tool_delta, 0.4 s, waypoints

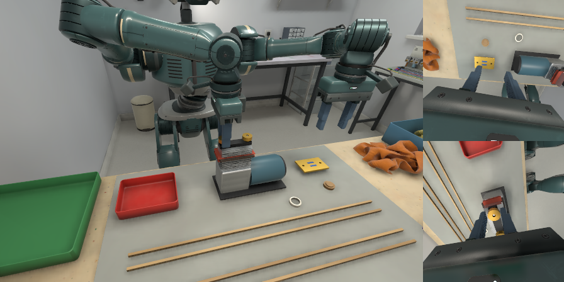R 33 286 434, 1 100 1, -18 -1 98, 31. L 320 262 469, 1 100 0, -100 1 -9, 50. Base. Camera 1279, 0 56 83, 100 0 0

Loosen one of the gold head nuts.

R500500499500500501485 L500500500 B500500500
